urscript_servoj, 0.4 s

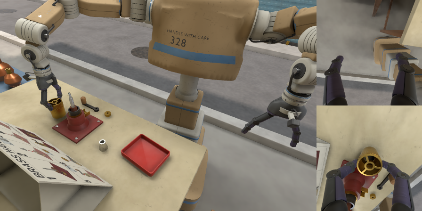R joints 103 58 -125 73 -68 13 -89, 396 -523 867, 0 0 -100, -97 -26 0, 51, tips 0 -33 146, 0 34 146. L joints -50 136 43 122 -62 14 -110, 338 329 956, 0 0 -100, 0 -100 0, 126, tips 0 75 146, 0 -74 147. Torso joints 506. Base. Camera 842 93 1368, -76 -23 -61, -33 94 6
servoj([1.7974, 1.0109, -2.1785, 1.2778, -1.1789, 0.2260, -1.5530]) # right
rq_move(152) # right
set_thumb([0.000, -0.033, 0.146]) # right
set_index([0.000, 0.034, 0.146]) # right
servoj([-0.8654, 2.3672, 0.7586, 2.1228, -1.0781, 0.2515, -1.9260]) # left
rq_move(0) # left
set_thumb([0.000, 0.075, 0.146]) # left
set_index([0.000, -0.074, 0.147]) # left
set_torso([0.506])
set_base([0.000, 0.000, 0.0000])

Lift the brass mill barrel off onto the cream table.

servoj([1.8038, 1.0114, -2.1780, 1.2815, -1.1849, 0.2263, -1.5527]) # right
rq_move(138) # right
set_thumb([0.000, -0.038, 0.146]) # right
set_index([0.000, 0.039, 0.146]) # right
servoj([-0.8666, 2.3680, 0.7584, 2.1215, -1.0779, 0.2518, -1.9265]) # left
set_base([0.000, 0.000, 0.0001])
